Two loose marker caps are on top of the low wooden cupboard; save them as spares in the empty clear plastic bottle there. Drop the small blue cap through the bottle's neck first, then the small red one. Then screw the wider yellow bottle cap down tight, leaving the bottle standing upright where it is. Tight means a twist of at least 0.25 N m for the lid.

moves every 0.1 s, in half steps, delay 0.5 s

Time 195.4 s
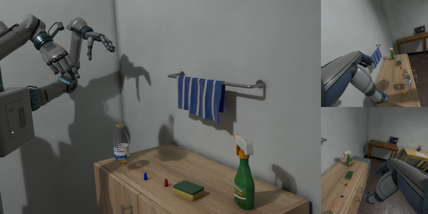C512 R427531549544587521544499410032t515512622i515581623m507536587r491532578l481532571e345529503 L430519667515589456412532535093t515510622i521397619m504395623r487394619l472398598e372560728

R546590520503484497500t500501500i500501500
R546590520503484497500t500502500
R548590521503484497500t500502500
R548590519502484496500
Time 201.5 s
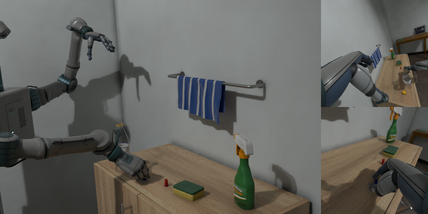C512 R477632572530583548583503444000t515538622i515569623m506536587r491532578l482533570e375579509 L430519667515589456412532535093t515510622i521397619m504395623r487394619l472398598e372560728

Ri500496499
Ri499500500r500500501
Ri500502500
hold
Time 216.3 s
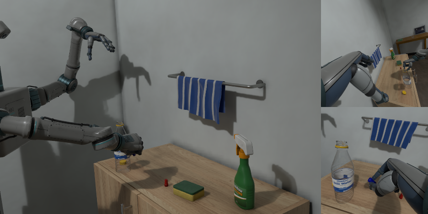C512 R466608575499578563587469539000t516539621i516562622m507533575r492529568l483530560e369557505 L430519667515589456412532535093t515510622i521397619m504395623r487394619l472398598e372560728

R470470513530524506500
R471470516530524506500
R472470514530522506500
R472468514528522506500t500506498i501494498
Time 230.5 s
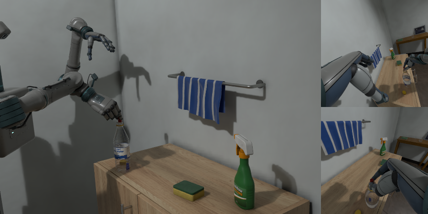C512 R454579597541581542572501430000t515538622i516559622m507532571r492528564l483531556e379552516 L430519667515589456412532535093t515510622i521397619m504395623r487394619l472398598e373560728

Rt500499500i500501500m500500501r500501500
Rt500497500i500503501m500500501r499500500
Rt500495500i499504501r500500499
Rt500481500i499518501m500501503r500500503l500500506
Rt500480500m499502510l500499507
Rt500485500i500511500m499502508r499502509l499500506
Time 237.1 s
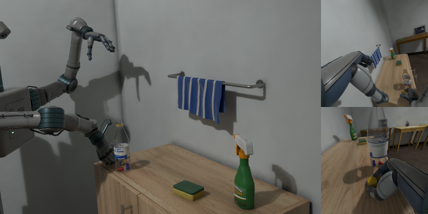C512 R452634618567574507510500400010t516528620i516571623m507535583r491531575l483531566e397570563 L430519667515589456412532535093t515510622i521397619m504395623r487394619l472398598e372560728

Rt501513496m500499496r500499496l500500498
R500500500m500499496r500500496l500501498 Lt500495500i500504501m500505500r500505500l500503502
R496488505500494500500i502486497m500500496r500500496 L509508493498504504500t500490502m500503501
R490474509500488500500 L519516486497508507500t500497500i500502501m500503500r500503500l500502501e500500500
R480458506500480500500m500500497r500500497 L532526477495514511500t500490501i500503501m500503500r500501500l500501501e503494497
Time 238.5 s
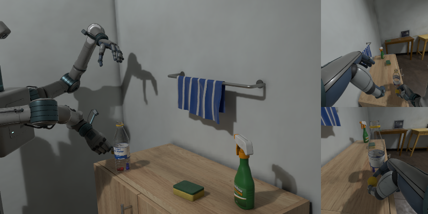C512 R442619616562574525538500408007t516530621i515570623m507532570r492529565l483531556e395560547 L442530658491585449416521550080t515497623i521402621m504401623r488399620l472402600e377559725

R492448453500462500500 L546582455481512522500
R508450458500462500500 L542584455481510522500
R523448462500462500500 L537588455482506521500
R539448467502462501500 L534588456484504521500
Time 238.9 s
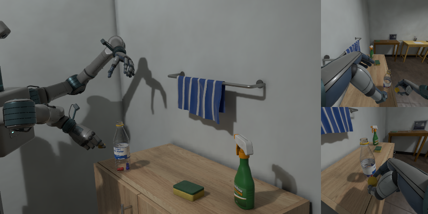C512 R431609604552574542563500423007t516530621i515570623m507532570r492529565l483531556e383556520 L453544648467575442422513561089t515505622i521401620m504400623r488399620l472402600e386562720

R554444471502462501500 L529590458484504521500
R568442473502462501500 L527594459485502520500
R571446478502464501500t501514495 L523594462488500519500
R565450480500466500500 L519596460487498520500
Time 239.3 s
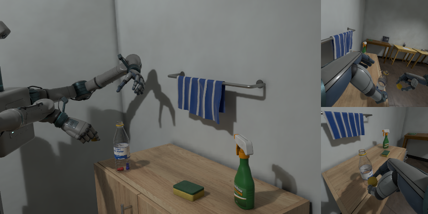C512 R428597594538575555583500444007t516530621i515570623m507532570r492529565l483531556e363559499 L462562637450559437426509567089t515505622i521401620m504400623r488399620l472402600e395569712

R550460485500474500500 L512592462488496519500
R537470490503482499500 L506594461490496518500
R519484495503490499500 L495584461494496513500
L484574462497498507500e491544485
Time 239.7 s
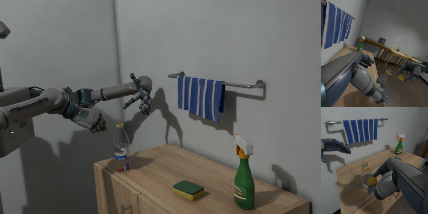C512 R437585588520575563595500469007t516530621i515570623m507532570r492529565l483531556e353560494 L468581628440543433427506569089t515505622i521401620m504400623r488399620l472402600e400578704

R500500500 L480552470
L483534479
L490518489
hold
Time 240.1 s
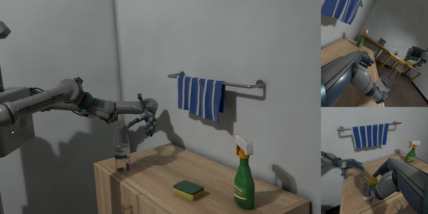C512 R448576585507574567599500489006t516530621i515571623m507532570r492529565l483531556e357558496 L471601619436528428426501567089t515505622i521401620m504400623r488399620l472402600e403588697

L500500500
hold
L498500499
L492502492
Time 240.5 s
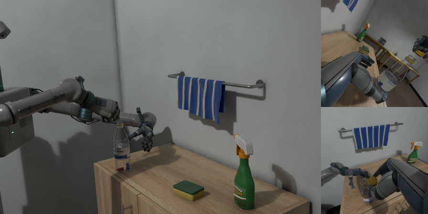C512 R449576584506574567600500491006t516530621i515571623m507532570r492529565l483531556e358558497 L468613612436524428425500566089t515505622i521401620m504400623r488399620l472402600e401595694

L484502482
L473504471
L466504463
L466504463
L469504465498498499500
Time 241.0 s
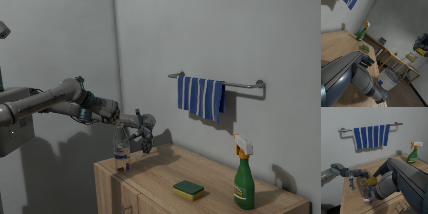C512 R449576584507574567600500490006t516530621i515571623m507532570r492529565l483531556e358558497 L467614612436525428425500566089t515505622i521401620m504400623r488399620l472402600e401596695

L474504469
L477504477499500502500
L486502487
L495502496
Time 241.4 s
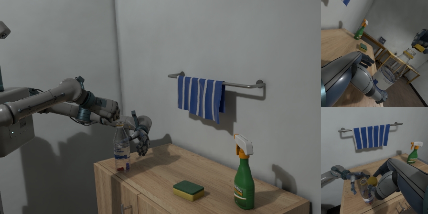C512 R449576584507574567600500490006t516530621i515571623m507532570r492529565l483531556e358558497 L462615606436525428425500566089t515505622i521401620m504400623r488399620l472402600e399597697

hold
hold
Lt500494500m500506500r500504500l500503502
hold
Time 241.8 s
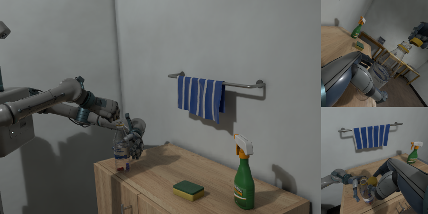C512 R449576584507574567600500490006t516530621i515571623m507532570r492529565l483531556e358558497 L456616599436524427425500566089t515505622i521401620m504400623r488399620l472402600e397599698

Lt500495500m500506500r500504500l500504502
Lt500495500m500506500r500504500l500504502
Lt500495500m500506500r500504500l500504502
Lm500505500r500504500l500504502
Lt500497500i500496499m500505500r500504500l500504502
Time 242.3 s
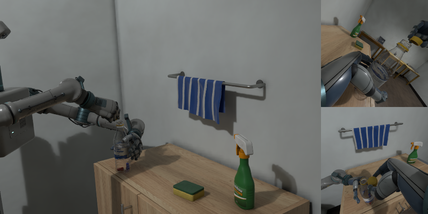C512 R449576584507574567600500490006t516530621i515571623m507532570r492529565l483531556e358558497 L455616599436524427425500566088t515504622i521401620m504401623r488400620l472402601e397599698

Rt501515495i501487498 Lt500497500m500505500r500504500l501504501
Lm500505500r500504500l501504501
Lt500498500m500505500r500504500l500503501
Lt500498500m500505500r500504500l499500500
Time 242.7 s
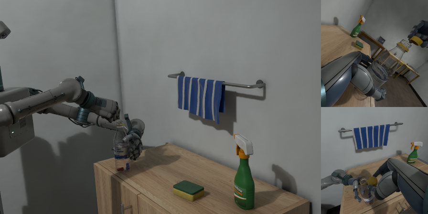C512 R449576584507574567600500490006t516530621i515571623m507532570r492529565l483531556e358558497 L455616599436524427425500566076t515497622i521401620m504409623r488406620l472408603e397599698

Lm500505500r500504500l500501500
Lt500497500i500502501m500501500r500498500l500497499
Lt500485499i500508502m500503499
Lt501473497i499514504m500506499
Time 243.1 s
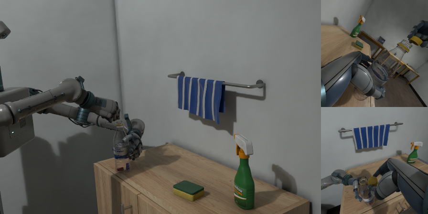C512 R449576584507574567600500490006t516531621i515572623m507532570r492529565l483531556e358558497 L455616599436524427425500566072t515493622i521397619m504415623r488411620l473413605e397599698

Lt501472495i499514503m500510498
Lt500475495i500514502m501519497r500502500l500502501
Rt501513495i503485498m500501500 Lt499477494i500511501m501524496r500506500l500505502
hold
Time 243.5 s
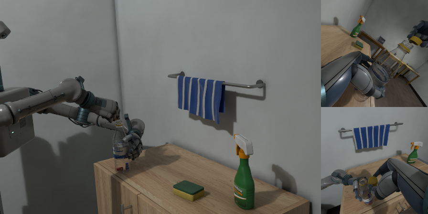C512 R449576584507574567600500490006t516531621i515572623m507532570r492529565l483531556e358558497 L455616599436524427425500566069t516493622i521397619m504419623r488414620l472414605e397599698

Lt500475494i500506501m501521496
Lt500474493r500503500
R501500503
R509502515e518502510
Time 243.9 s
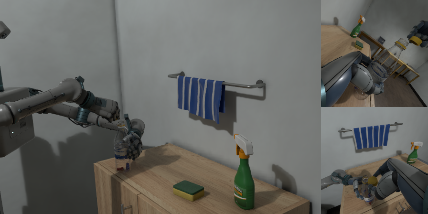C512 R449576584507574567600500490006t516531621i515572623m507532570r492529565l483531556e358558497 L455616599436524427425500566056t517483622i521409622m504414623r488412620l472411604e397599698

R515504531e531502518
R523506543497500501500
R523506547
R517510536
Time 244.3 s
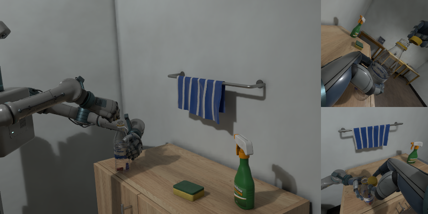C512 R449576584507574567600500490006t516531621i516572623m507533570r492529565l483531556e358558497 L455616599436524427425500566055t517485622i521412623m504417623r488416620l472416606e397599698

R510516522 Lt498473493r500503500
hold
R502504501
hold
